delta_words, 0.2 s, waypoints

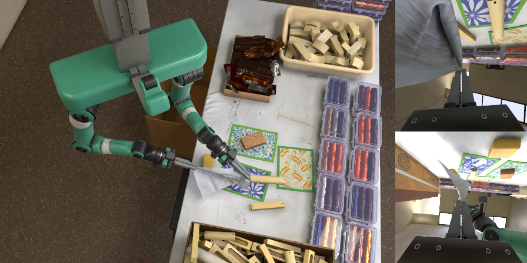R -10 1661 740, 94 29 -19, 20 0 98, 2. L 216 1661 700, 72 39 -58, 56 18 81, 2. Base. Camera 1845, 0 88 48, 100 0 0

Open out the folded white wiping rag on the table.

R left 2 up 4 away 10 tipnear 1 tipright 1 open 2 L right 10 up 5 away 6 tipnear 1 ccw 3 open 2 B500500500
